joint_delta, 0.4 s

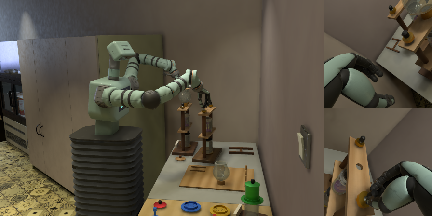R joints 86 46 -52 87 104 -80 38, 580 -43 330, -1 9 -100, 71 70 6, 8, tips 12 27 104, 17 49 105, 3 48 105. L joints 46 127 -35 127 126 -49 27, 396 360 344, -1 0 -100, -97 25 0, 38, tips 13 -14 105, 18 -64 105, 3 -64 105. Torso joints 243. Base. Camera 736 -1928 697, -20 96 -20, 98 20 -3

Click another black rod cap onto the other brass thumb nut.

R498498499500496503499492t501505499i500496499m500499500 Lt500500500i500500500m500501500 B500500500
